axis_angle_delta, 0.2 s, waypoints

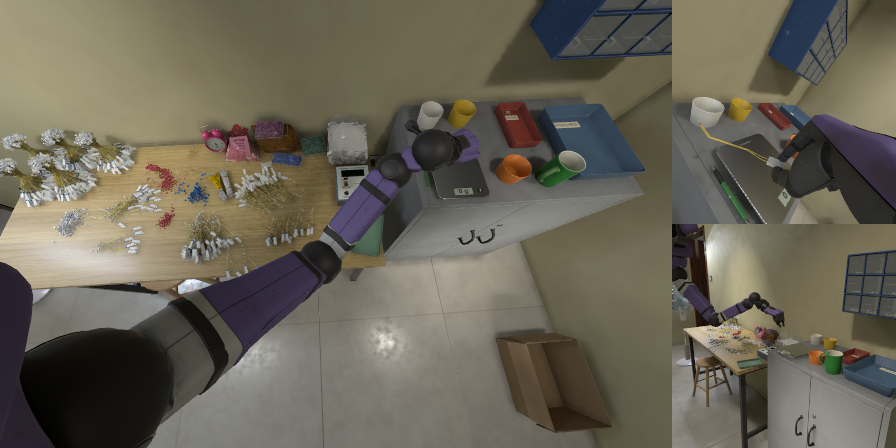R 545 432 305, 20 25 -95, 89 36 28, 0, tips 16 39 122, 16 60 122, 7 33 74, -8 29 67, -17 31 60. Base. Camera 204 55 813, 3 36 -93, 100 -8 0

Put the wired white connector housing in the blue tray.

position: 0.0 0.1 0.0; thumb: 0.1 0.7 -0.2; index: 0.1 -0.6 -0.1; middle: 0.0 0.0 0.0; ring: -0.1 0.0 -0.1; little: 0.1 0.0 0.0
base: 5.2 -0.1 0.0
